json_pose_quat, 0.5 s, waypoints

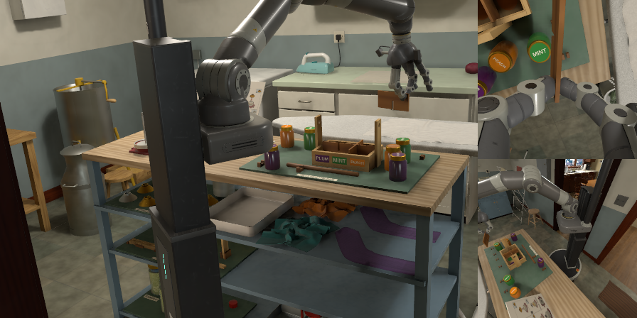R 764 128 252, 12 3 -99, 97 23 12, 0, tips 0 -13 175, 30 95 177, 0 9 178, -30 95 177. Base. Camera -437 -1302 645, 35 88 -31, 92 -40 -8
{"arm": {"position": [0.764, 0.128, 0.252], "rotation": [0.036, 0.619, 0.783, 0.050], "gripper": 0.000, "thumb": [0.000, -0.013, 0.175], "index": [0.030, 0.095, 0.177], "middle": [0.000, 0.009, 0.178], "ring": [-0.030, 0.095, 0.177]}, "base": [0.000, 0.000, 0.000]}

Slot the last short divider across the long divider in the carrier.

{"arm": {"position": [0.656, 0.178, 0.255], "rotation": [0.047, 0.820, 0.569, 0.035], "thumb": [0.000, 0.005, 0.165], "middle": [0.000, -0.021, 0.161], "ring": [-0.030, 0.095, 0.176]}}
